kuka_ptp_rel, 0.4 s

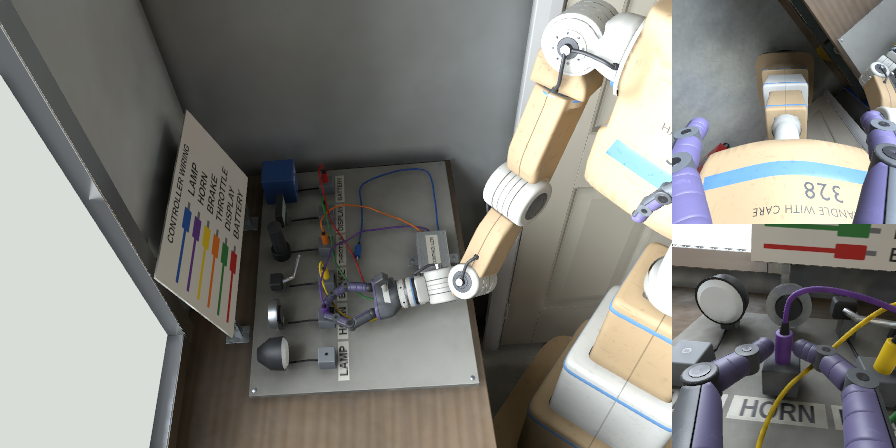R joints 14 3 12 23 42 33 121, 399 -540 923, 68 -72 -16, -72 -69 2, 15, tips 0 -16 145, 0 15 145. L joints 161 -12 -117 81 -49 74 -75, 284 -3 1446, 0 0 -100, 0 -100 0, 126, tips 0 75 146, 0 -74 147. Torso joints 738. Base. Camera 851 0 2090, -42 -45 -79, -63 77 -10

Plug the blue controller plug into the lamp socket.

R: PTP_REL {A1 -5.58, A2 0.07, A3 -7.21, A4 9.58, A5 4.03, A6 -7.73, A7 2.50}
R: GRIP(28.9)
R: SET_thumb({thumb_x 0.0, thumb_y -0.1, thumb_z -0.3})
R: SET_index({index_x 0.0, index_y 1.3, index_z -0.7})
L: PTP_REL {A1 0.05, A2 0.23, A3 0.14, A4 0.29, A5 -0.06, A6 -0.13, A7 0.05}
